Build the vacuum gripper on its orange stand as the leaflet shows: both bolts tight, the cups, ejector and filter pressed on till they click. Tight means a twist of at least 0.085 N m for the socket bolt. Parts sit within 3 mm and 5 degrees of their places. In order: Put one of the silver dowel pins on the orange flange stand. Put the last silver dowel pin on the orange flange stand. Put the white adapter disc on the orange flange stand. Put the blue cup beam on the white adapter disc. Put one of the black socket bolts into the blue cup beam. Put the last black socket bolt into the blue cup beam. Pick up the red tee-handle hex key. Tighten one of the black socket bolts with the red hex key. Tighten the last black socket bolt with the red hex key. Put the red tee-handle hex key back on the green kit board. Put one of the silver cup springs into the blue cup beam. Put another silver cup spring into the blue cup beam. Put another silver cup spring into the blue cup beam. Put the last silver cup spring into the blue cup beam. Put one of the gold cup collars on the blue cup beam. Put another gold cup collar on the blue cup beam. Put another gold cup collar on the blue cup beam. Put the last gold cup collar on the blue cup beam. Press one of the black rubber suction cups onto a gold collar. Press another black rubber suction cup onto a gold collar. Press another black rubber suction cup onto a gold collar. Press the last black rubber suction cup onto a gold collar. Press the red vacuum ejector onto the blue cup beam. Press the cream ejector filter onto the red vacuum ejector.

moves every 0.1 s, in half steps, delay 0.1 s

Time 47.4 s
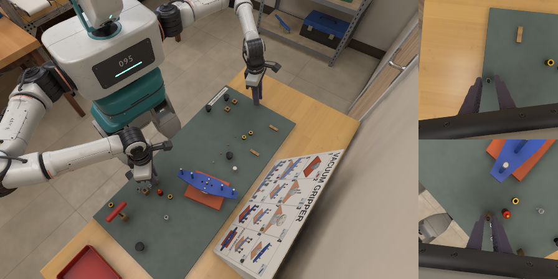C558 R451701334500600500513500401018e385618303 L555705428519598492462500408030e527630507

hold
R500502500
R498506500
R498508500
R498510498
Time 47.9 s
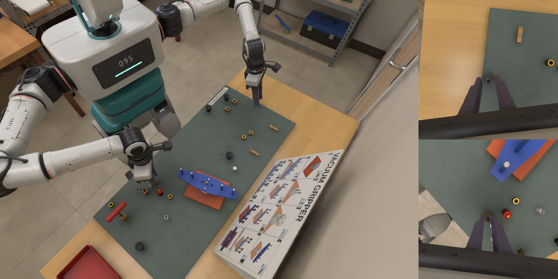C558 R451702334500600500513500401018e385618303 L555705428519598492462500408030e527630507

R500510498
R500508500
hold
hold
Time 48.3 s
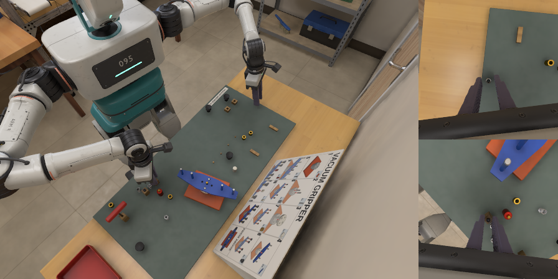C558 R451704334500600500513500401018e385620303 L555705428519598492462500408030e527630507

hold
R500500500502500500482
hold
R500500500500500500500
hold
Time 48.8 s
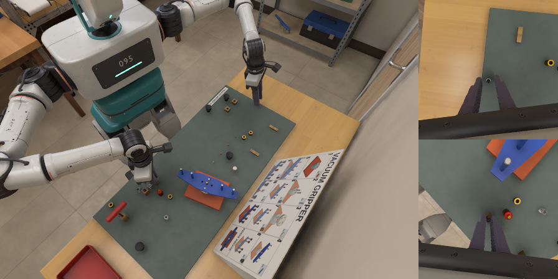C558 R451704334500600501513501401009e384620303 L555705428520598492462500408030e527630507

hold
hold
R500492498e500486502
R500476500e498482502
R502452500e492478502
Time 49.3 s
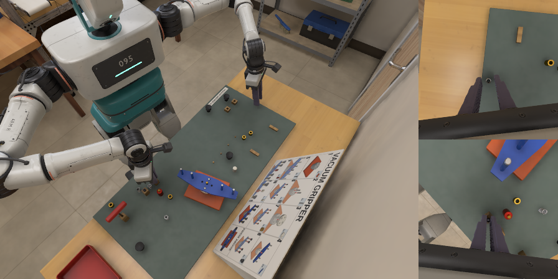C558 R451704334500600500513500401009e385619303 L555705428519598492462500408030e527629507

R502424500e491468504
R518412496500506500500e504458509
R546418494500514500500
R574434490500520502500
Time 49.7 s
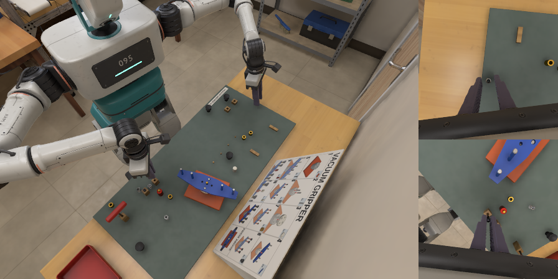C558 R452689334501600500512500401009e384612304 L555705428520598492462500408030e527629506

R591452486500526502500
R601464484500528500500
R603466483498528498500
R602466481498528498500
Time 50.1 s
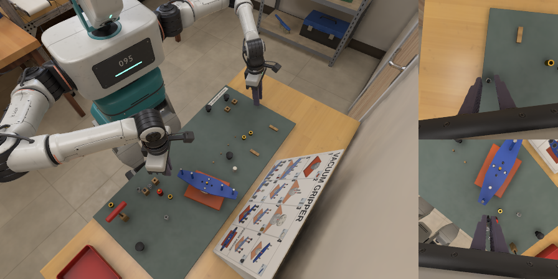C558 R471677331499600501493501400009e400607309 L555705428520598492462500408030e527629506

R602466481498530498500
R600476482498530498500
R598492482497528497500
R579524487497522497500
